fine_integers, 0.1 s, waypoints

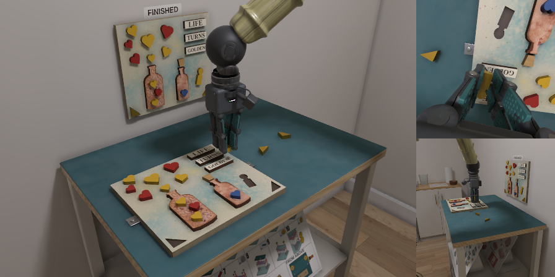R 655 34 69, 1 0 -100, 25 97 0, 17. Base. Camera 157 582 477, 63 -62 -47, -71 -70 -2
65478,3363,6881,4000,31083,-3,1723,0,0,0

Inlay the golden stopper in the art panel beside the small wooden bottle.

61075,4700,6871,4067,31153,-25,946,1,2,-2
